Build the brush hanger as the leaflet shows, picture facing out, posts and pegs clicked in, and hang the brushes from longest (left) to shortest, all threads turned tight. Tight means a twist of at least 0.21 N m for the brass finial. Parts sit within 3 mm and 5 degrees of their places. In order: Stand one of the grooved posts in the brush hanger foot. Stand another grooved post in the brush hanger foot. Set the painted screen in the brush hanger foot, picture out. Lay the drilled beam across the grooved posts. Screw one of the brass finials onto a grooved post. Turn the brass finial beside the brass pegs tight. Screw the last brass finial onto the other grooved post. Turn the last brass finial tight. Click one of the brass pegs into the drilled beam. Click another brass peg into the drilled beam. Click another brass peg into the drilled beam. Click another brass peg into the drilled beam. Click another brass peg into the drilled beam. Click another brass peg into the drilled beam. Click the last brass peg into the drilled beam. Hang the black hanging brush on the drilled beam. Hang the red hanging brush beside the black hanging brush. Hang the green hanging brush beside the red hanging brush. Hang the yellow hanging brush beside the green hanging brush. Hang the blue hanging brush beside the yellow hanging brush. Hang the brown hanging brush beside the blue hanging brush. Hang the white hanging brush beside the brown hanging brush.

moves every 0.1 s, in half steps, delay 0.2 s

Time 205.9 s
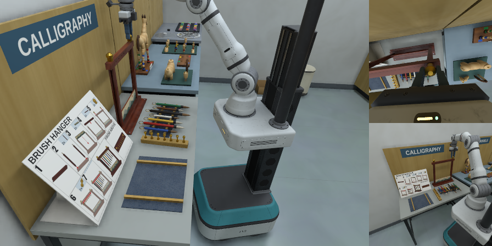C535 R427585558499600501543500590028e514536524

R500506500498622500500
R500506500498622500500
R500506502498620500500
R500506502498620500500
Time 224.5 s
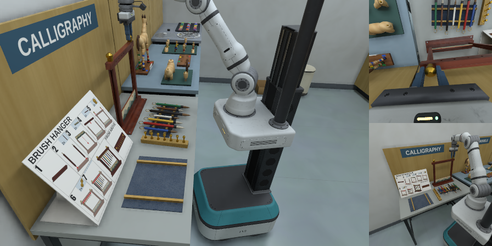C535 R427587558500600500489500401028e513537524

R500496500500500500510
R500496500500500500508
hold
hold
R502502500500474500500
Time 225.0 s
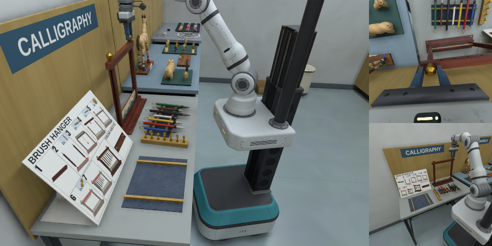C535 R427586558500600500489500401038e513537524

R502500500500432500500
R502500500500396500500
R500500502500384500500
R500500502500382500500
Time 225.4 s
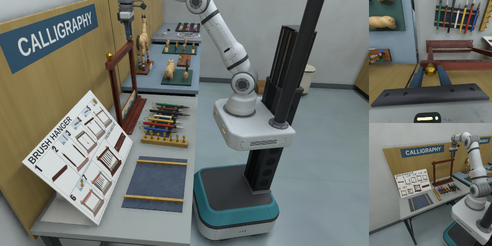C535 R427586558500600500518500402036e513537524

R500498500500380500500
R500500500500380500500
R500500500500380500500
R500500500500382500500
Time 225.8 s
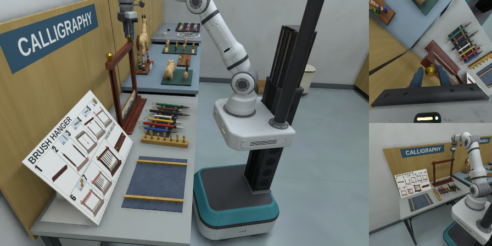C535 R427586558500600500589501455036e513537524

R500500500500382500500
R500500500500382500500
R500500500500380500500
R502498500500380500500
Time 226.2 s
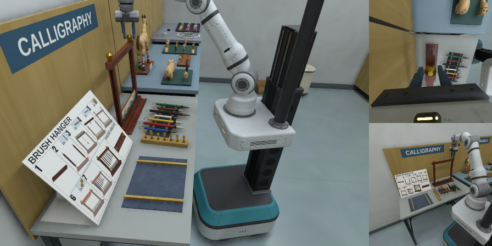C535 R427586558500600500597500525036e513537524

R502498500500380500500
R500500500500382500500
R500500500500382500500
R500500500502380500500
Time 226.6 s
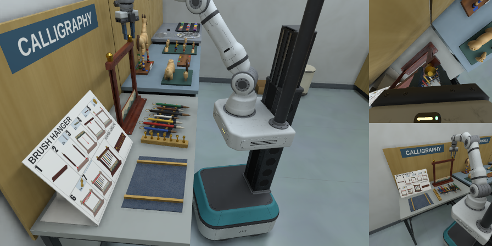C535 R427586558500600500538500592036e513537524

R500498500502380502500
R500500500500382500500
R500500500500382500500
R500500500500380500500
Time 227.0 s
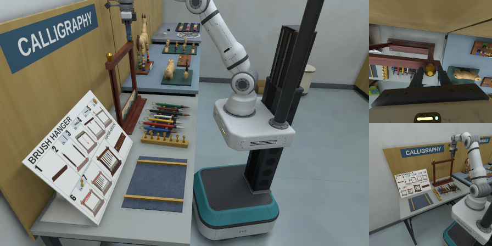C535 R427586558500600500458500591036e513537524

R502498500500380500500
R502498500500382500500
R500500500500382500500
R500500500500380500500
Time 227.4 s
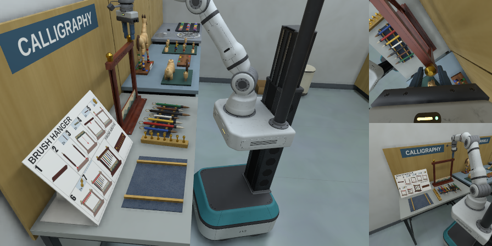C535 R427586558500600500409500541036e513537524

R500500500500380500500
R500500500500382502500
R500500500500382502500
R502498500500406500500
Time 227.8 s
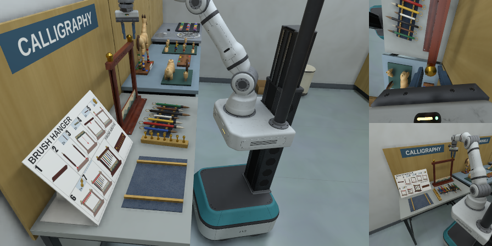C535 R427586558500600500413500452036e513537524

R500500500502448500500
hold
hold
hold
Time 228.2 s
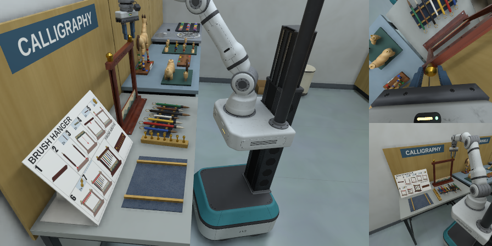C535 R427586558500600501441500419036e513537524

R500500500500500500463
hold
hold
hold
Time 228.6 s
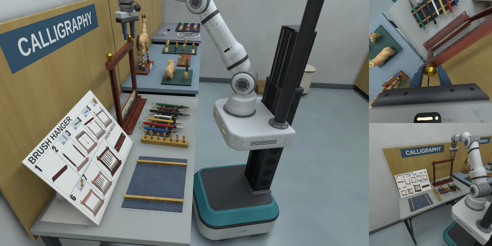C535 R427586558500600501441500419031e513537524

hold
hold
R500498502500508500500
R500498502498546500500
R500498502498588500500
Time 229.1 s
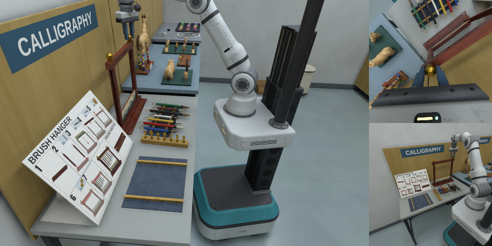C535 R427586558500600501440500420028e513537524

R500498502500614500500
R500498502500620500500
R500498502500622502500
R500498502500620500500
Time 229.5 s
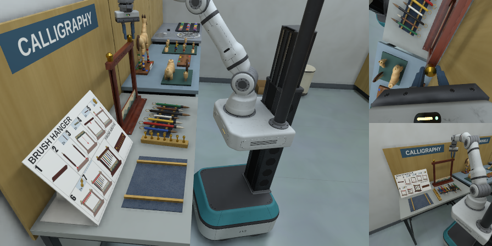C535 R427586557500600500403500476028e513537524

R500498502500620500500
R500498502500620500500
R502498502500620500500
R502498502500620500500
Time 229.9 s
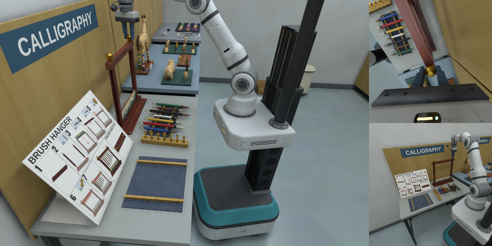C535 R427586557500600500416500555028e513537524

R502498502500620500500
R500498502500620500500
R502498502500620500500
R502498500500620500500
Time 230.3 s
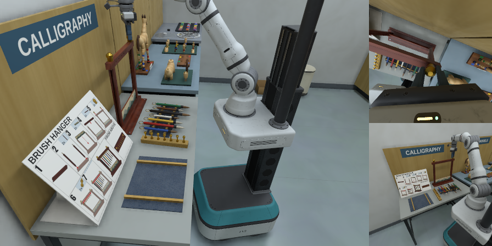C535 R427586558500600500484500599028e513537524

R502498500500620500500
R502498500500620500500
R502498500500620500500
R500498500500618500500
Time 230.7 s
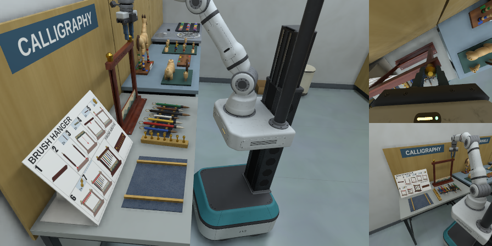C535 R427587558500600500569500572028e513537524

R500498500500618500500
R500498500500618500500
R502498500500620500500
R500498500500620500500
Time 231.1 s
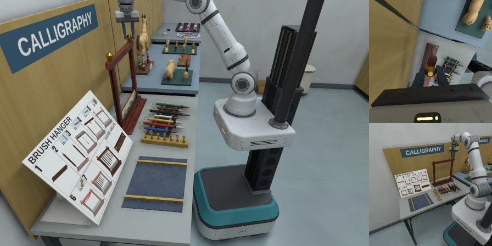C535 R427587558500600500600500509028e513537524

R500498500500620500500
R500498500500620500500
R500498500500618502500
R500496500500618502500
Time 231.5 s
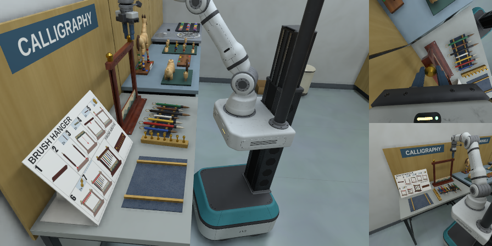C535 R427587558500600501567500425028e513537524

R500496500500620502500
R500496500500612500500
R500496500500574500500
hold
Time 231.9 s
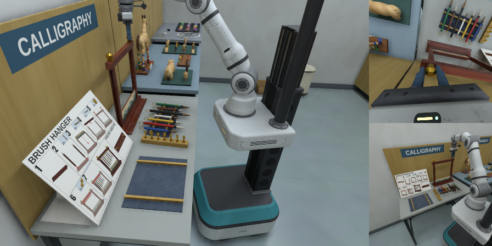C535 R427587558500600500503500400028e513537524

R500496502500506502500
hold
hold
hold
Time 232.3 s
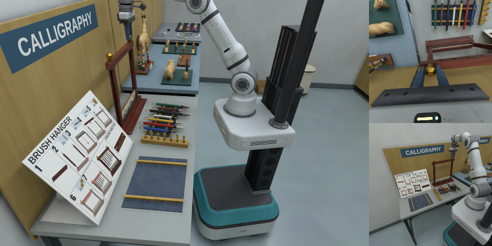C535 R427587558500600500489500401028e514537524

R500496500500500500510
R500496500500500500508
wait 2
R500502500500476500500
R500502500500434500500
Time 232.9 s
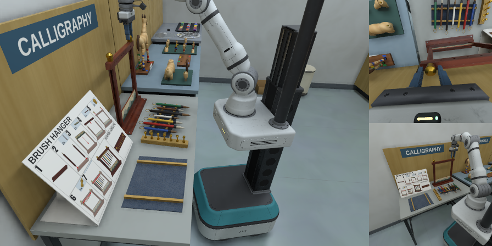C535 R427586558500600501489500401036e513537524

R502500500500400500500
R500500500500388500500
R500500502500388500500
R500500500500386500500
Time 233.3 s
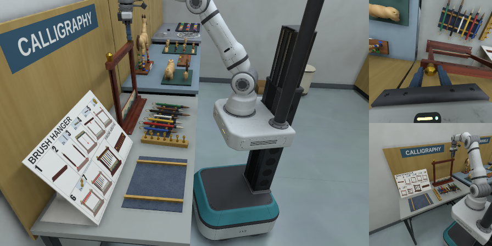C535 R427586558500600500536501407036e514537524

R500498500500386500500
R500498500500386500500
R500500500500386500500
R502500500500386500500
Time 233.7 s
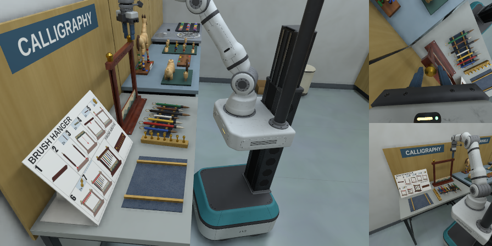C535 R427586558499600500591501459036e513537524

R502500500500386500500
R500498500500388500500
R500500500500388500500
R500500500500386500500
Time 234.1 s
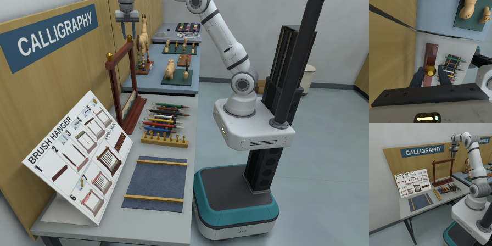C535 R427586558500600500590500544036e513537524

R502500500502386500500
R500500500502386500500
R500500500500410500500
R500498500500452500500
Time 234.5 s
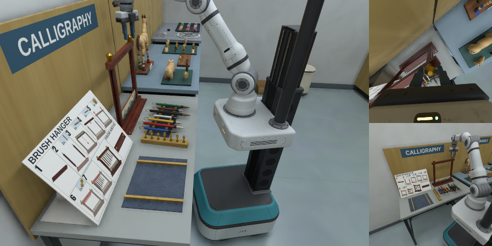C535 R427586558500600500541500591036e513537524

R500498502500486500500
hold
hold
R500500500500500500463
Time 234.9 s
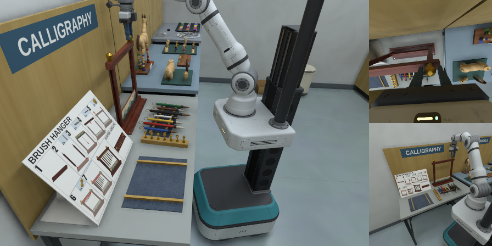C535 R427586558500600500511500599036e513537524

hold
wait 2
R502500500
hold
hold
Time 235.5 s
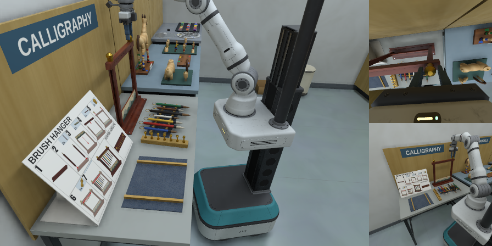C535 R427586558500600500511500599029e513537524

hold
R500500500500508500500
R500500500500544500500
R500500500500584500500
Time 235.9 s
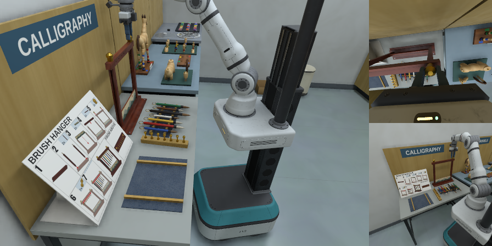C535 R427586558500600500512500599028e513537524

R500500500500608500500
R500500500500612500500
R500500500500614500500
R500500500500614500500
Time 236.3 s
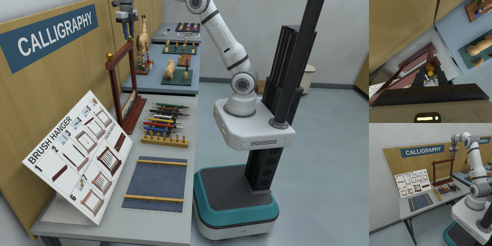C535 R427586558500600500577500564028e513537524

R500500500500614500500
R500500500500614500500
R500500500500614500500
R500500500500614500500
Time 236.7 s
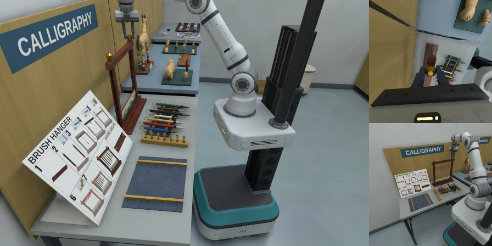C535 R427586558500600500600500500028e513537524

R500498500500614502500
R500498500500614502500
R500498500500614502500
R500498500500614500500
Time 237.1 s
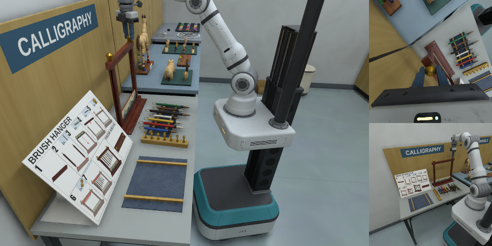C535 R427586558500600500564500423029e513537524

R500500502500616500500
R500500502500610500500
R502500502500572500500
R500500500500532500500
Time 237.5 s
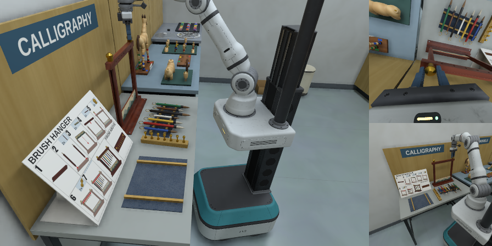C535 R427586558500600500496500400029e513537524

hold
hold
R500500502500504500511
hold
hold
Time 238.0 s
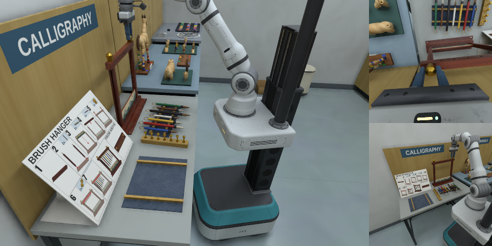C535 R427586558500600500490500400028e513537524

R500500500
R500496498
R500480498500498500500
R504460497
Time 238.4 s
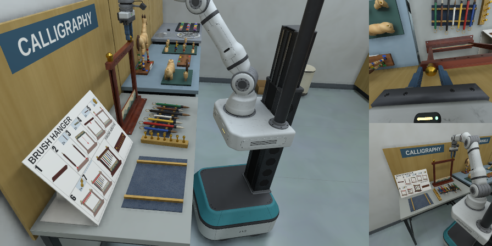C535 R427586558500600500489500401039e513537524

R515438490500498502500
R529426480500498502500
R549426459
R559440445500498498500
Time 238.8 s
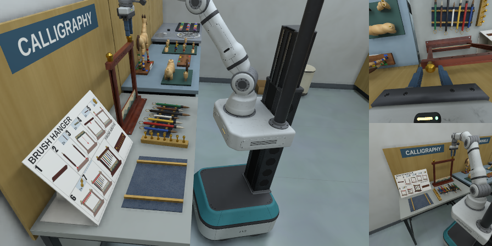C535 R428578556499600500490500401039e515535523

R557456444
R544468453
R524484472
hold
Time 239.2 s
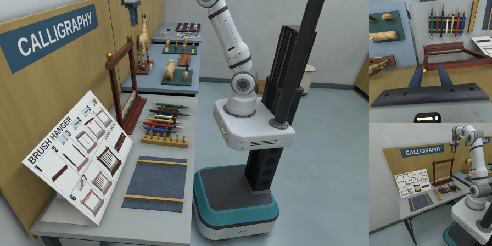C535 R440566545500600501491500400039e526527516

hold
hold
hold
R500502500
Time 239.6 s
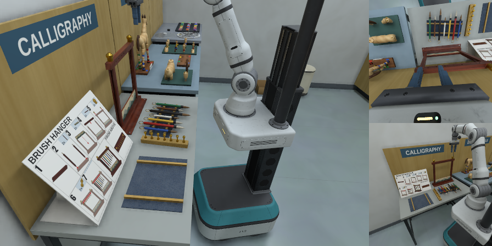C535 R441565544500600500491500400039e528527516

R500514500e500514500
R500530500e500530500
R500544500e500544500
R500554500e502544500
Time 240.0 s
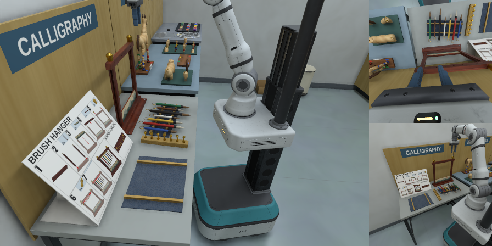C535 R441568544500600500491500400039e528529516

R500554500e502544500
R500548500e502544500
R500542500e500544500
R500542500e500544500
